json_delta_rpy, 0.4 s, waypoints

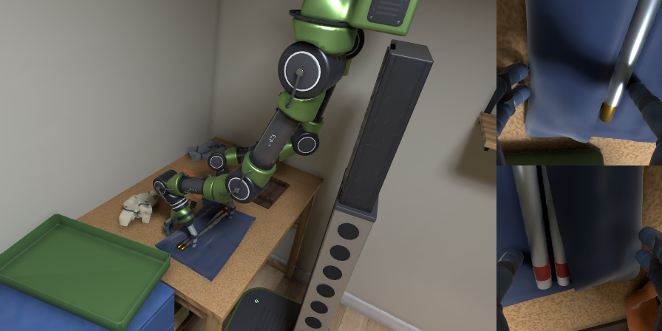R 386 -56 33, 20 -3 -98, 97 -13 20, 110, tips 0 -64 146, 12 63 147, -12 63 147. L 432 158 22, 2 0 -100, -99 13 -2, 95, tips 0 57 146, 12 -55 147, -12 -55 147. Base. Camera -36 956 939, 25 -81 -52, -92 -37 13

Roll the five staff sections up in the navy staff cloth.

{"right": {"position": {"x": 13.2, "y": -2.1, "z": -8.4}, "rotation": {"roll": 1.1, "pitch": 9.2, "yaw": 0.1}, "grip": 0.89, "thumb": {"thumb_x": 0.0, "thumb_y": -0.6, "thumb_z": -0.1}, "index": {"index_x": 0.0, "index_y": 0.7, "index_z": -0.1}, "middle": {"middle_x": 0.0, "middle_y": 0.6, "middle_z": -0.1}}, "left": {"position": {"x": 3.5, "y": -0.3, "z": -1.5}, "rotation": {"roll": 0.4, "pitch": 1.3, "yaw": 0.0}, "thumb": {"thumb_x": 0.0, "thumb_y": 0.3, "thumb_z": 0.0}, "index": {"index_x": 0.0, "index_y": -0.4, "index_z": -0.1}, "middle": {"middle_x": 0.0, "middle_y": -0.4, "middle_z": -0.1}}, "base": {"forward": -0.1, "left": 0.0, "turn_left": 0.0}}
